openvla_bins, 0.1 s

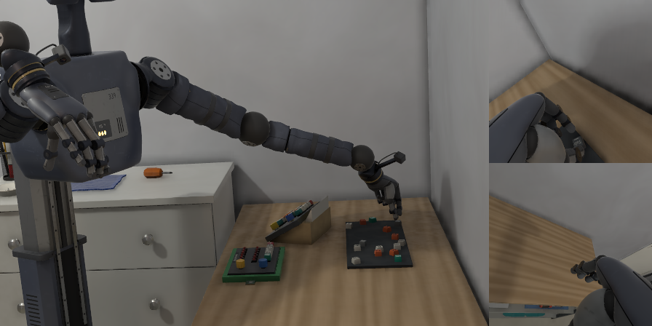R -268 3 1206, 7 98 21, 85 5 -53, 96, tips 15 -12 123, 21 106 124, 4 106 125, -13 107 122, -28 104 102. L 441 146 2208, 30 95 8, -45 22 -86, 11, tips 15 -28 125, 16 -65 125, 6 -44 75, -10 -40 66, -21 -39 60. Base. Camera 675, -7 -98 -21

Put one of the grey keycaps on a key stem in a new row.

128 128 128 128 128 128 255 128 128 128 128 128 128 128 128 128 128 128 128 128 128 128 128 130 129 128 128 128 29 128 128 128 128 128 128 128 128 128 128 128 128 128 128 128 128 128 128
